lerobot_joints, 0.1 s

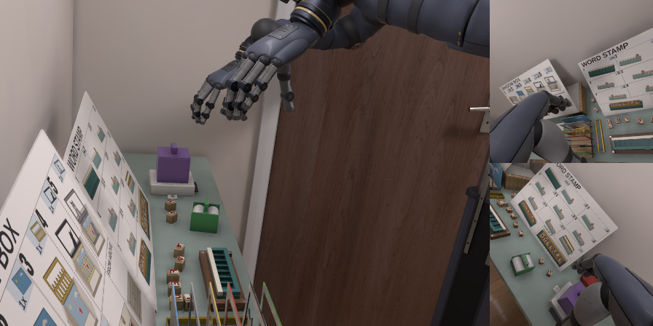R joints -20 49 10 110 43 -54 11, 431 -431 218, 0 0 -100, 100 0 0, 96, tips 15 -12 123, 21 106 124, 4 106 125, -13 107 122, -28 104 102. L joints 71 6 -77 80 34 -84 70, 610 -58 357, 0 0 -100, -100 0 0, 96, tips 15 12 123, 21 -106 124, 4 -106 125, -13 -107 122, -28 -104 102. Torso joints 930. Base. Camera 1105 593 564, -56 -75 -35, -82 55 12
{"right_j1.pos": -19.9, "right_j2.pos": 49.3, "right_j3.pos": 10.0, "right_j4.pos": 109.8, "right_j5.pos": 43.2, "right_j6.pos": -54.0, "right_j7.pos": 10.7, "right_grip.pos": 100, "right_thumb_x.pos": 14.9, "right_thumb_y.pos": -12.0, "right_thumb_z.pos": 123.1, "right_index_x.pos": 21.1, "right_index_y.pos": 105.6, "right_index_z.pos": 124.2, "right_middle_x.pos": 3.9, "right_middle_y.pos": 106.3, "right_middle_z.pos": 125.3, "right_ring_x.pos": -12.6, "right_ring_y.pos": 106.7, "right_ring_z.pos": 121.6, "right_little_x.pos": -28.2, "right_little_y.pos": 104.4, "right_little_z.pos": 102.2, "left_j1.pos": 70.6, "left_j2.pos": 6.1, "left_j3.pos": -77.3, "left_j4.pos": 80.0, "left_j5.pos": 34.2, "left_j6.pos": -83.8, "left_j7.pos": 70.5, "left_grip.pos": 100, "left_thumb_x.pos": 15.1, "left_thumb_y.pos": 12.0, "left_thumb_z.pos": 123.1, "left_index_x.pos": 21.1, "left_index_y.pos": -105.6, "left_index_z.pos": 124.2, "left_middle_x.pos": 4.0, "left_middle_y.pos": -106.2, "left_middle_z.pos": 125.3, "left_ring_x.pos": -12.6, "left_ring_y.pos": -106.9, "left_ring_z.pos": 121.5, "left_little_x.pos": -28.1, "left_little_y.pos": -104.4, "left_little_z.pos": 102.2, "t1.pos": 930.5, "forward.pos": 0.0, "left.pos": 0.0, "turn_left.pos": 0.0}

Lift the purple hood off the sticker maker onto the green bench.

{"right_j1.pos": -20.6, "right_j2.pos": 49.3, "right_j3.pos": 10.5, "right_j4.pos": 110.0, "right_j5.pos": 43.4, "right_j6.pos": -53.7, "right_j7.pos": 10.5, "right_grip.pos": 100, "right_thumb_x.pos": 14.9, "right_thumb_y.pos": -12.0, "right_thumb_z.pos": 123.1, "right_index_x.pos": 21.1, "right_index_y.pos": 105.6, "right_index_z.pos": 124.3, "right_middle_x.pos": 3.9, "right_middle_y.pos": 106.3, "right_middle_z.pos": 125.3, "right_ring_x.pos": -12.6, "right_ring_y.pos": 106.7, "right_ring_z.pos": 121.6, "right_little_x.pos": -28.2, "right_little_y.pos": 104.3, "right_little_z.pos": 102.2, "left_j1.pos": 70.6, "left_j2.pos": 6.1, "left_j3.pos": -77.3, "left_j4.pos": 80.4, "left_j5.pos": 34.1, "left_j6.pos": -84.1, "left_j7.pos": 70.8, "left_grip.pos": 100, "left_thumb_x.pos": 15.0, "left_thumb_y.pos": 12.0, "left_thumb_z.pos": 123.1, "left_index_x.pos": 21.1, "left_index_y.pos": -105.6, "left_index_z.pos": 124.2, "left_middle_x.pos": 4.0, "left_middle_y.pos": -106.2, "left_middle_z.pos": 125.3, "left_ring_x.pos": -12.6, "left_ring_y.pos": -106.9, "left_ring_z.pos": 121.5, "left_little_x.pos": -28.2, "left_little_y.pos": -104.3, "left_little_z.pos": 102.2, "t1.pos": 930.5, "forward.pos": 14.7, "left.pos": 0.5, "turn_left.pos": 3.7}
